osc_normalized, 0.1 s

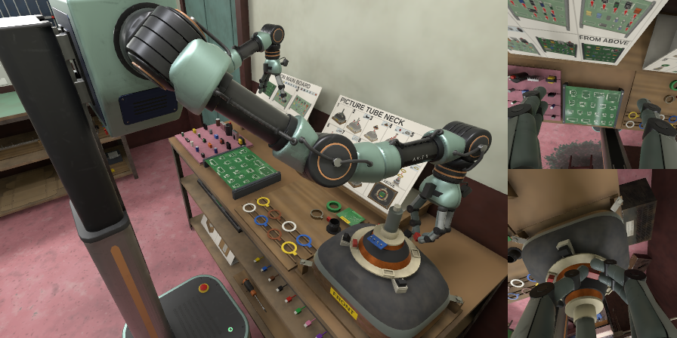R 500 -529 222, -27 -4 -96, -31 -94 12, 7, tips 0 -14 145, 12 5 145, -12 16 147. L 657 237 324, 0 0 -100, 0 -100 0, 126, tips 0 75 145, 12 -74 147, -12 -74 147. Base. Camera -96 -715 760, 46 69 -56, 81 -58 -4

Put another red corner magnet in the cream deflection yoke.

[-0.008, -0.008, -0.039, 0.000, -0.007, -0.023, 1.00, 0.000, 0.000, 0.000, 0.000, 0.000, 0.000, 0.000, 0.000, 0.000, 0.000, 0.000, 0.000, 0.000, 0.000, 0.000, -1.00, 0.000, 0.000, 0.000, 0.000, 0.000, 0.000, 0.000, 0.000, 0.000, 0.000, 0.000, 0.000]
